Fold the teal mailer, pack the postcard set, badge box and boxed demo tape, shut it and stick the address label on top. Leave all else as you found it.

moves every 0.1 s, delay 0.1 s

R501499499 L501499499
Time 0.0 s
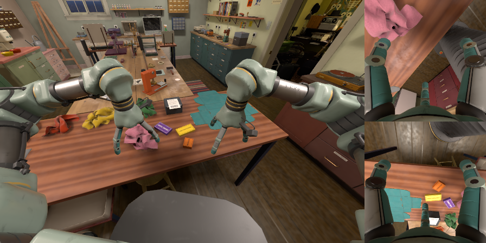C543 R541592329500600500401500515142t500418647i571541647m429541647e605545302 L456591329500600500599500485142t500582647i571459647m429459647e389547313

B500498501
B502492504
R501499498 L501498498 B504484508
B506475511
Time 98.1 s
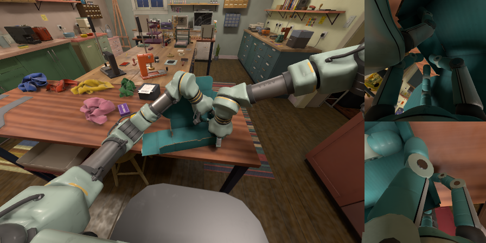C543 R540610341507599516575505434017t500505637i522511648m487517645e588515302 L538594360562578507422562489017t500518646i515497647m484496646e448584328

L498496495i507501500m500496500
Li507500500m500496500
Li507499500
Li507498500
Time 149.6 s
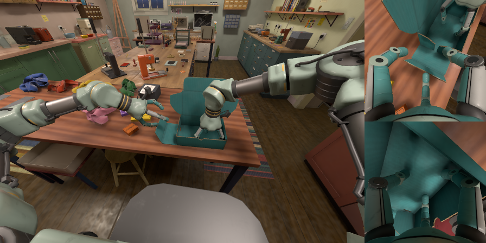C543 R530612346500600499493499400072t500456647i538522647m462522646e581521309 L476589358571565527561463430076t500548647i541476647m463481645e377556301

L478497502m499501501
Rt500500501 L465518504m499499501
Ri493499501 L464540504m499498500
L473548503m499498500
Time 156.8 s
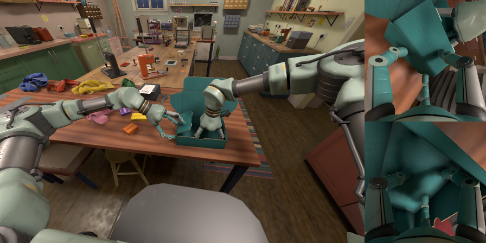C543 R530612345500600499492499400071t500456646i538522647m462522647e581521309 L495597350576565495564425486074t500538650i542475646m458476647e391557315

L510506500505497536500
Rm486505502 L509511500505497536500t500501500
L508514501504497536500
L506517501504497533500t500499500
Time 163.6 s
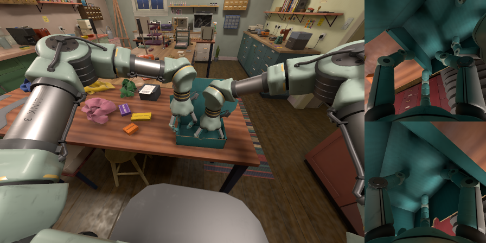C543 R530612346500600500492500400072t500455647i538521646m462521646e580522311 L500595350499600503597502476048t500532647i529484646m472485645e435522330

L499512502t500510500i508495503m490492505
L498497502t500516500i516490502m482487504
Rm487506502 L492487500499490497500i519489501m479485503
Rt500499500 L481481495498473494500i518490500m477485502
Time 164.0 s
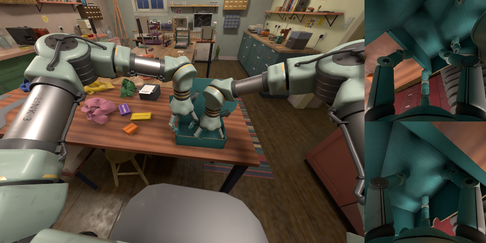C543 R530612346500600500492500400072t500457647i538522646m462523646e580521310 L499594350499600501597501476068t500544647i536478648m466480648e435521329

L472479491498458492500i504498499m494497499
L468482489497451491500i497502499m503504498
Rt500497500 L469485493496449491500i495503499m506506498
Rm487504502 L470488497494449491500
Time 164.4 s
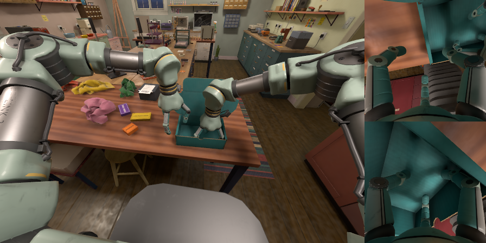C543 R530612345500600500492500400072t500457647i538523646m462523646e581521309 L490587347508600501596492527085t500548647i544474647m455473648e421520325

L472490503493450490500e460508485
L473493507492451490500m501500500
Ri502501502 L475494511491451489500m501500500
L476496514489452488500
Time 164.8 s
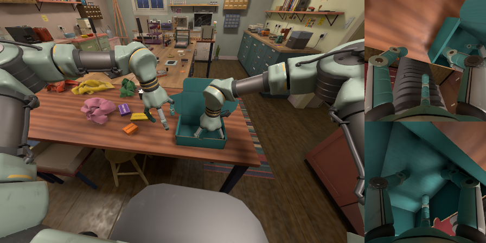C543 R530612345500600499492499400072t500456646i538522646m462522646e581521309 L480584348521598501559486579081t500548647i542476647m458476647e405523319

Rt500498500m487504502 L478498518488452487500
L480500520488453487500
Rt500498500 L483502523486453487500
Ri502501502 L486504526484454487500
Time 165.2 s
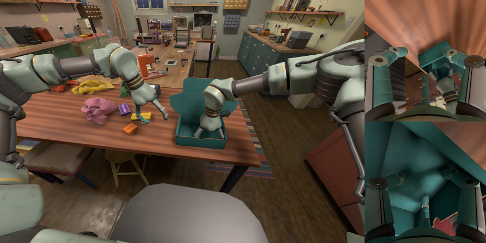C543 R530612345500600499492499400072t500456646i538522646m462522647e581521309 L472583354535593504501495600081t500548647i542476647m458476647e394530314

L490507530481455487500
Rt500499501 L495509534480456486500
Rm486504502 L502512536479458486500e506516508
L510513535479460486500
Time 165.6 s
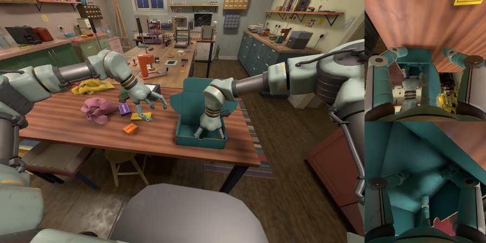C543 R530612345500600499492499400073t500455646i538522646m462522647e581521309 L469586366548587506448523582081t500548647i542476647m458476647e390537313

L522510525483469489500
L535505509490482493500
L533501490497493498500
L518499472501497502500
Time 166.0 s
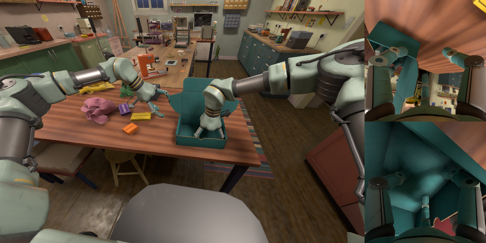C543 R530611345500600499492499400073t500456647i538522647m462522647e581521309 L478589373557582508428544554081t500548647i542476647m458476647e395542317

Rt500499500 L504498463502496504500
L502497461502495505500
Rm485503502 L511498465501495505500
L522497471501495505500m503498499
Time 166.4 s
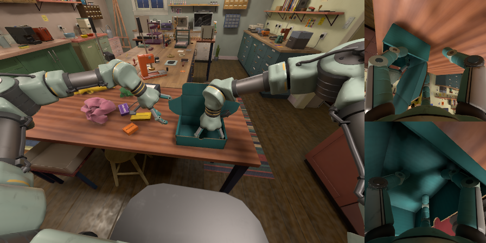C543 R530612345500600499492499400073t500456647i539522647m462522647e581521309 L481588361552584513423539551081t500548647i542476647m455479647e392539315

L531497479502493506500m504497499
Ri501501502 L537497487504491507500
L538498495506489508500m501494500
L537498503506489509500m500493501
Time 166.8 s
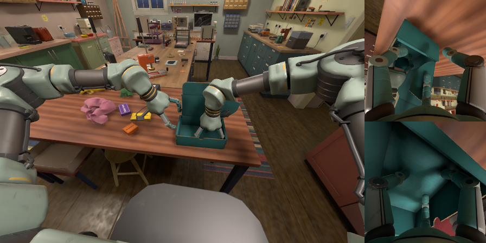C543 R530612345500600499492499400073t500456647i538522647m462522647e581521309 L491588354544587521416532543078t500548647i542476647m459482646e398534318

Rt500500501 L532498512505489509500m500492501
L525499518504491508500m499493501
L518499520503493506500
L510499519m498497500
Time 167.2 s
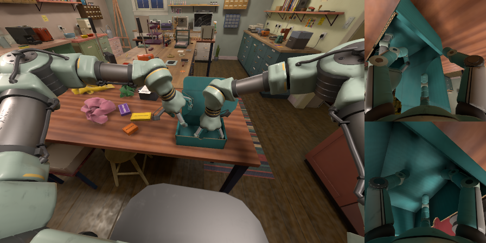C543 R530611346500600500493500400072t500456647i538522647m462522647e581521309 L501587358531590531408520533080t500548647i542476647m461474647e413528325

L505499515e511496503
Rt500500499
L495500495499503498500
Ri501500502 L484501478497507495500m496499500
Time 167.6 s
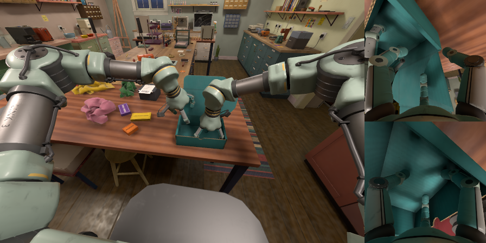C543 R530612345500600499493500400072t500456647i538522647m462522647e581521309 L503587363529590533407518532080t500548647i542476647m462473647e419526326

Rm485503501 L469502472495511491500m495500500
L454502480492516489500m496501500
Ri502501502 L456501492492515489500m497503500
Rt500501501 L473500499m499503500
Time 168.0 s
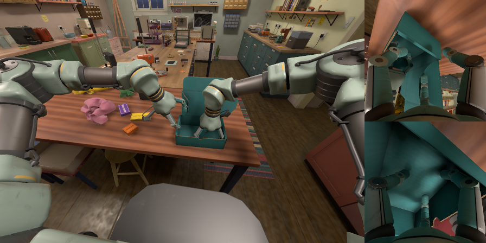C543 R530612345500600499492499400072t500455646i538522647m461522646e580521309 L491588355543588521415531544082t500548647i542476647m457473647e403531321

Ri502501502 Lm501503500
L501500500500501500500
Rm486503502
Lm501500500
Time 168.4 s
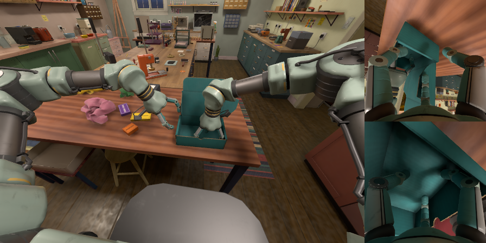C543 R530612345500600499492499400074t500456647i538522647m458523646e581521309 L487588354548586516419535547081t500548647i542476647m458476647e395536317

R500514497m491502502 L498499496
R500505497m493502502 L490497479498499502500
R500492497t500503499i496498499m503500500 L486494464496496505500
R499470500t500507499i491495498m511496499 L499493465492489512500
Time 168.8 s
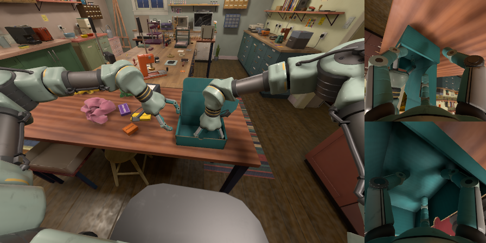C543 R530611345500600499492499400077t500456647i539522647m454524648e581521308 L485588350546587516419535546081t500548647i542476647m458476647e394535315

R500446502502501500500t500510498i486492496m518492497e498468487 L520493476488482520500e551461522
R510435501502505502500t500497500i503502500m504499499 L538493489485476525500
R524441498502510505500 L546496498485473526500
R543459493502518508500 L553504506486469522500
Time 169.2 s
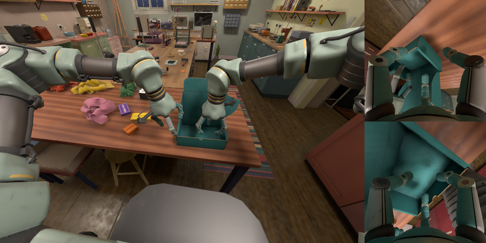C543 R532594345499600500489500401061t500461646i532518646m465520646e582511303 L492586342521597509404519521081t500548647i542476647m458476647e408524319

R557475488502524511500 L555513512489466516500
R566486486502529514500 L551525515493467509500
R568490490502531517500 L542536515497472504500
R565492499502532521500 L525545510500483500500
